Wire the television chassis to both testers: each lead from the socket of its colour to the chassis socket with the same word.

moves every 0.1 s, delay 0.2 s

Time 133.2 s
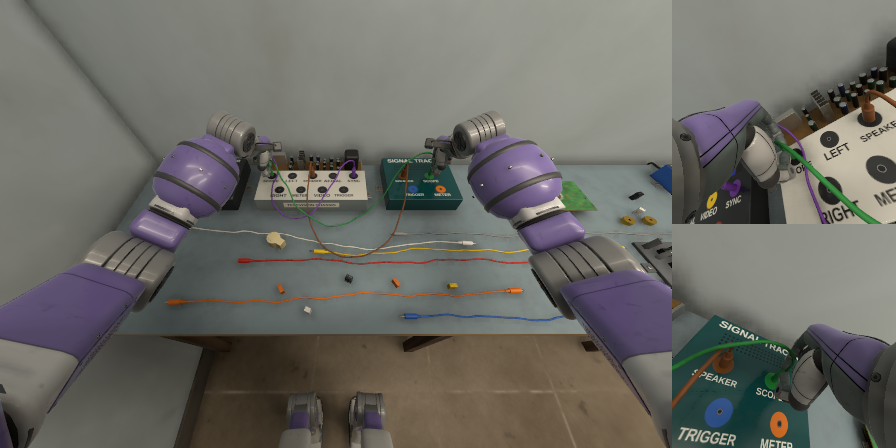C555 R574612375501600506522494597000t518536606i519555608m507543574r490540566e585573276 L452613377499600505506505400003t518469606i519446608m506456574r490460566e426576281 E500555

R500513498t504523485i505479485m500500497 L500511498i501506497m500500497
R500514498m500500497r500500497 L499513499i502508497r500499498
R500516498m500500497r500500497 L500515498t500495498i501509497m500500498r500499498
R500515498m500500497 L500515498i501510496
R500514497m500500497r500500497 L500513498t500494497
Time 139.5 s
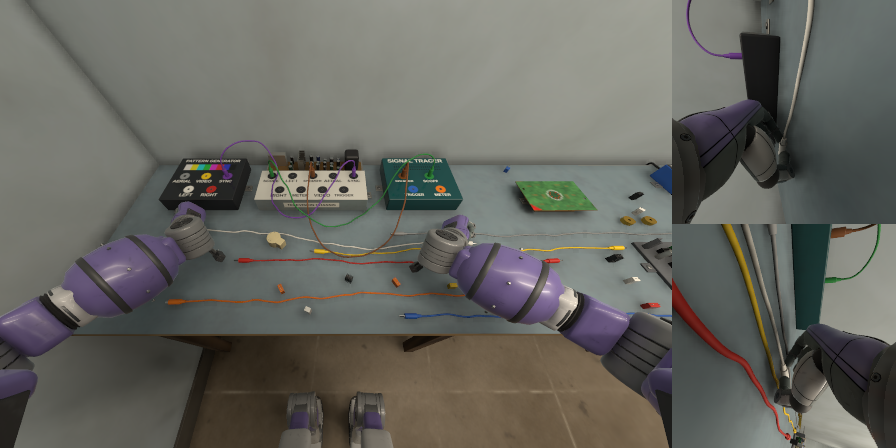C555 R590631322579562493509500600005t516532606i518562608m506543574r490540566e601579250 L393631337421561505494501400005t517467606i518438608m506456574r490460566e394574249 E500555

Rt501502500i501495500 Lt500498500i500505500
Rt501501500i501494499 Lt500503500i500501500
Rt501500499i500497498 Lt501499499i501503498r500500499
Rt501505497i501493496m500501498r500500497 Lt501495497i501506496m500500497r500500497
Rt502509495i502490494m500500497 Lt501492496i502508495
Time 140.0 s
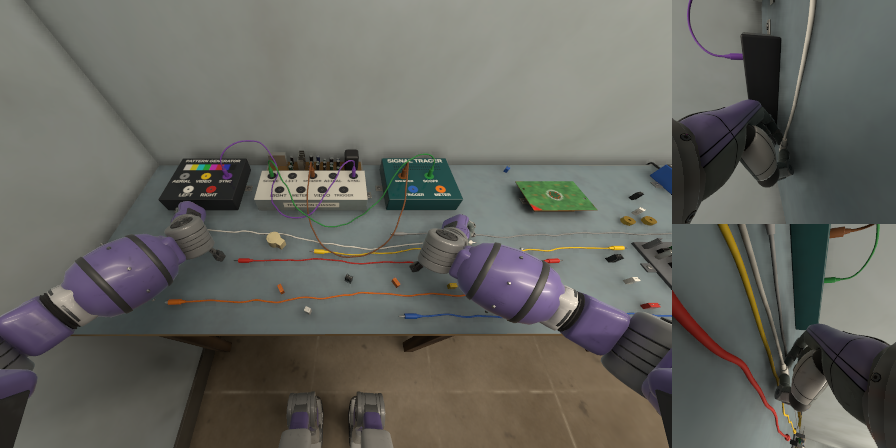C555 R590631323579562494509499600002t517534606i518558609m506543574r490540566e601579250 L393631337421561506494501400003t517466606i518441608m506456574r490460566e394574249 E500555

Rm500500497r500500497 Lm500500497r500500497
Rm500500497r500500497 Lt501492496i502509496m500500497r500500497
Rm500500497r500500497 Lm500500497
Rm500500497 Lm500500497r500500497
Rm500500497r500500497 Lm500500497r500500497
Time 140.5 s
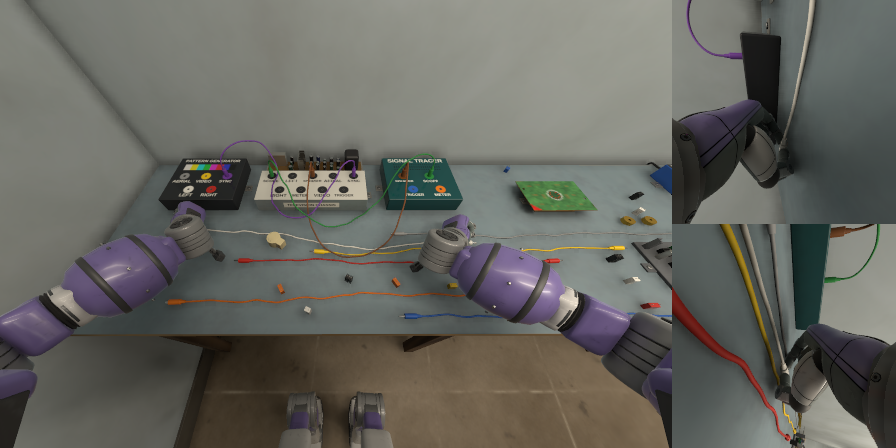C555 R590631323579562494509499600001t517535606i518558608m506544569r490540561e601579250 L392631337421561505494501400001t518465605i519442607m506456569r490460561e394574249 E500555

R500499499 L501500499
R500495499m500500497r500501497 L501495499m500500497r500499497
R499485499 L501485499
R498473500t501507497i502492496m500500497r500501498 L502473500t501494497i500507496m500500497
R498462500t500504499i501495498m500501498r500501499e509486506 L502462500t501497499i500504498m500499498r500499499
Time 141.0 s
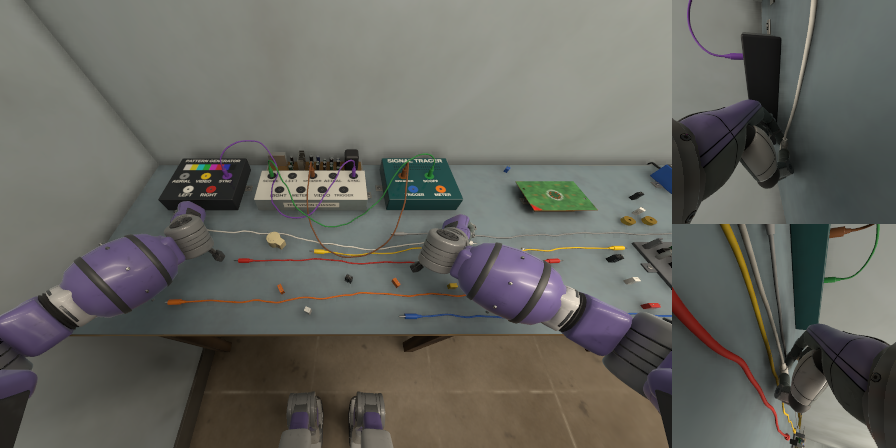C555 R590629322579562493509500600001t518535606i518557608m506544566r490541558e602578250 L393629337421562505493500400001t518465606i519442608m506456565r490459557e393573248 E500555

R498456500 L503456500r500498499
R499456500t500504498r499501500 L501455499
R499460498 L501460497t500497498r500499500
R500471491501501500500 L500471489500499500500
R500485482 L500485478
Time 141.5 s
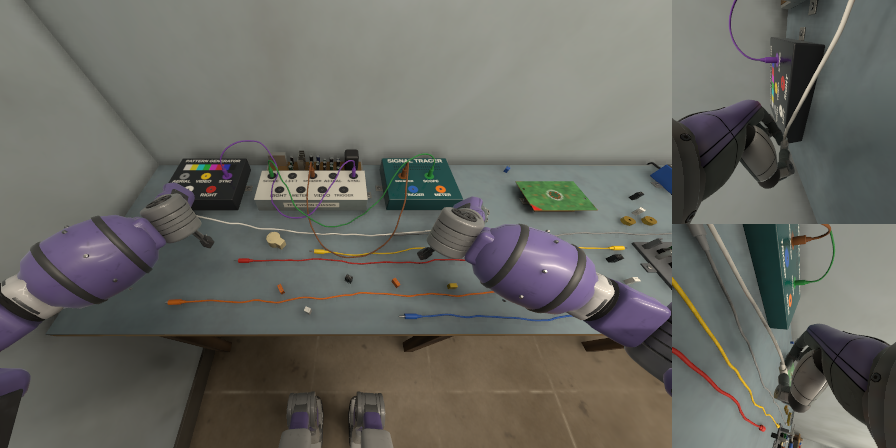C555 R589610322578562493508500600002t518535606i519557608m506544563r490542556e607571252 L394609336421562506493500400001t518465606i519443608m506455563r490457556e388566248 E500555

R501496472502500500500 L499496466501500500500
R500501466504500500500 L499502458502500500500e483476476
R500505462504500500500 L499505453502500500500t500496498e483471476
R500506462504501500500 L500506453502499500500t500495498i500505498
R501506463504501500500e510492481 L500506454502499500500t500494497i501506497
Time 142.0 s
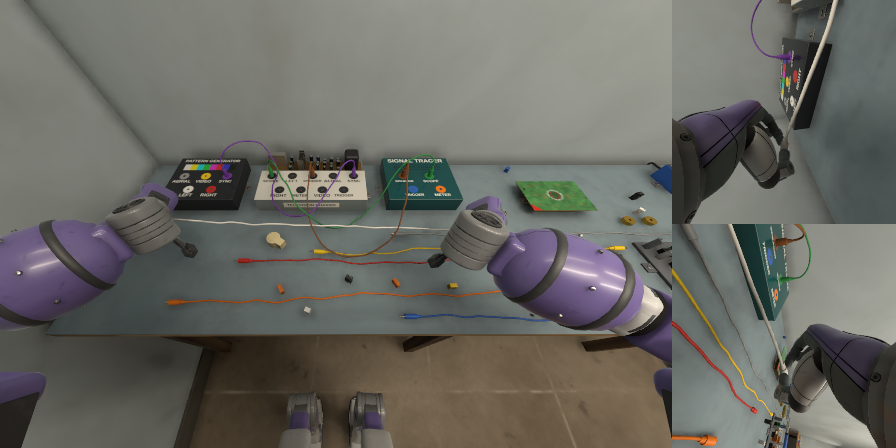C555 R589604310578562496509495600002t518534606i519557608m506544563r489543557e612568244 L394604321421561507493503400001t518466606i519443608m506455563r490457556e380555238 E500555

R500506464504500500500e509492483 L500506455502499500500t500493497
R500504475e506494488 L500504468501500500500t500492496i501507496
R500502489 Lt501491496i502508495
Lt501492497i501507496
R500501501 L500501501t501495498i501505497r500500499
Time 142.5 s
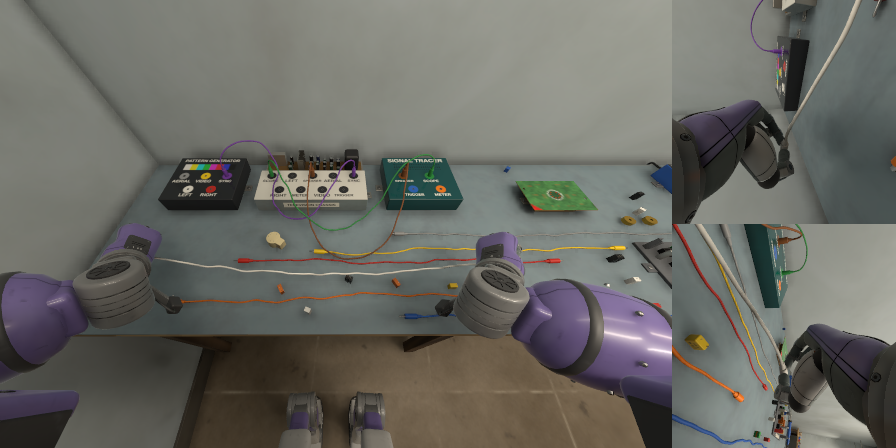C555 R589606294578562500509489599002t518534606i519557608m506544563r489543557e616565237 L393606302421561509493506400001t518465606i519443608m506455563r490457556e376543232 E500555

Lt500497499i500503498
Lr499500500
Lt500497498r500500501
hold
Lt500496498i500504498
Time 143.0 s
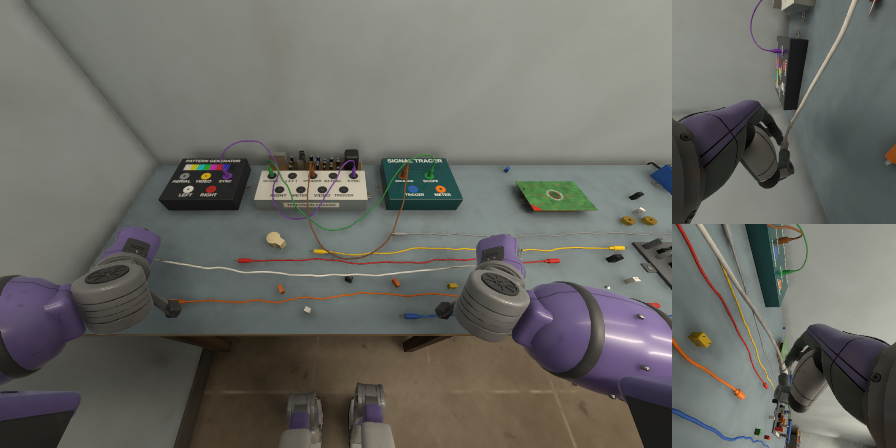C555 R589606294578562500509490599002t518534606i519557608m506544563r489543557e616566237 L393606301421561508494506400001t518465606i519443608m506455563r490457556e376544232 E500555

hold
B500502500
B500509500
B500518500
B501525500
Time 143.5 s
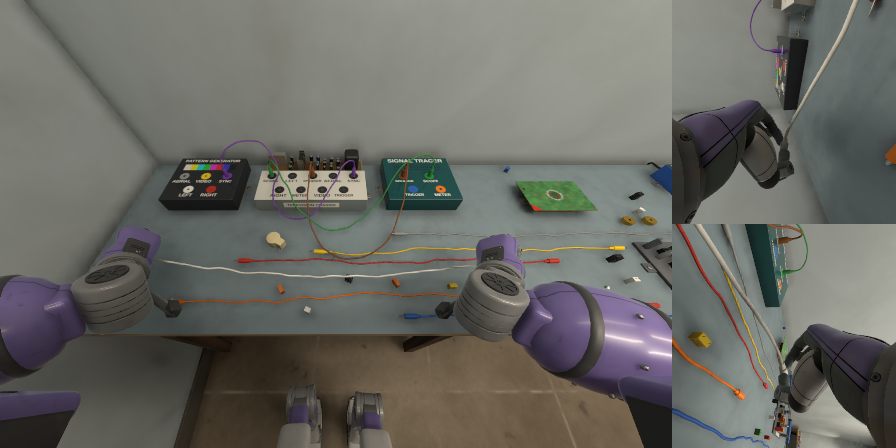C555 R589607294578562500509490599002t518534606i519557608m506544563r489543557e614566237 L393606301421561508494506400001t518465606i518443608m506455563r490457556e375544232 E500555

B501530500
B501530501
B500527501
B500520500
B500512500
